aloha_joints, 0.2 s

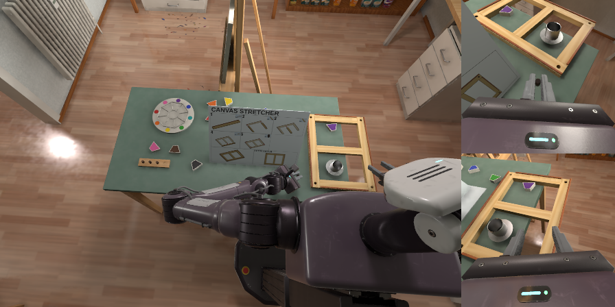R joints -11 96 -54 121 26 -10 -111, 398 -328 117, 74 27 -61, 34 -94 0, 52. L joints 15 55 -73 120 -4 -23 -144, 345 8 83, 42 -66 -62, -85 -53 -1, 10. Torso joints 839. Base. Camera -7 284 1089, 40 3 -92, 7 -100 0
[0.267, 0.954, -1.266, 2.102, -0.062, -0.398, -2.513, 0.09, -0.198, 1.673, -0.941, 2.116, 0.457, -0.166, -1.940, 0.48, 0.839, 0.000, 0.000, 0.000]

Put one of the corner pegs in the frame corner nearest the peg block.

[0.338, 0.803, -1.284, 2.027, -0.193, -0.429, -2.514, 0.00, -0.198, 1.673, -0.941, 2.115, 0.458, -0.165, -1.940, 0.48, 0.839, 0.000, 0.000, 0.000]
